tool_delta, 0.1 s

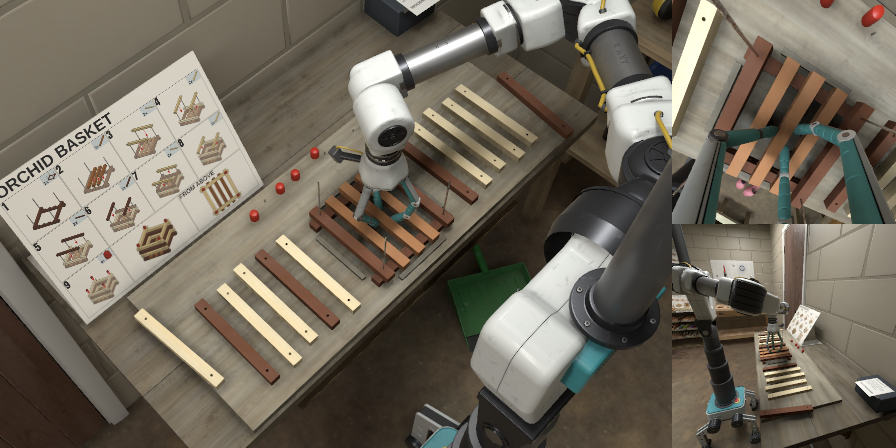R 71 1221 766, 3 100 2, 71 -4 70, 26, tips 0 -17 198, 18 10 199, -17 11 200. Base. Camera 1264, -1 85 52, 100 1 0

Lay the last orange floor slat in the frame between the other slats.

R500501496495500500485t500516495i496489497m505488497 B500500500
